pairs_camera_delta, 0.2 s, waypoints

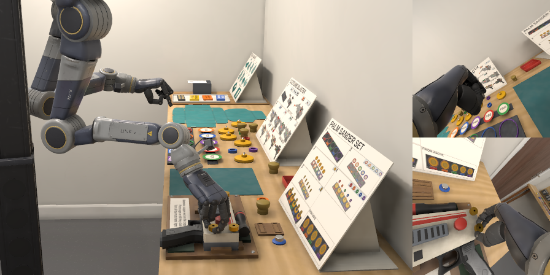R 15 214 1276, -2 96 28, 76 19 -62, 16, tips 15 33 124, 24 64 125, 6 63 125, -10 41 58, -22 41 52. L -133 -122 1880, 64 73 24, -77 62 14, 0, tips 21 -44 80, 17 -48 124, 6 -44 74, -10 -40 66, -22 -39 59. Base. Camera 614, 1 -96 -27

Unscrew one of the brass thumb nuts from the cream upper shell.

R: position x=+1 y=-1 z=+0 rotation rx=+0.2 ry=-18.6 rz=-5.7 grip=-15 thumb thumb_x=+2 thumb_y=+22 thumb_z=-8 index index_x=-2 index_y=-12 index_z=-4 middle middle_x=-1 middle_y=-10 middle_z=-4 ring ring_x=+0 ring_y=+1 ring_z=-2 little little_x=+0 little_y=+0 little_z=-1 | L: position x=+0 y=+0 z=+0 thumb thumb_x=+0 thumb_y=+0 thumb_z=+1 index index_x=+0 index_y=+0 index_z=+0 middle middle_x=+0 middle_y=+0 middle_z=+0 ring ring_x=+0 ring_y=+0 ring_z=+0 little little_x=+0 little_y=+0 little_z=+0 | base forward=+0 left=+0 turn_left=+0.0
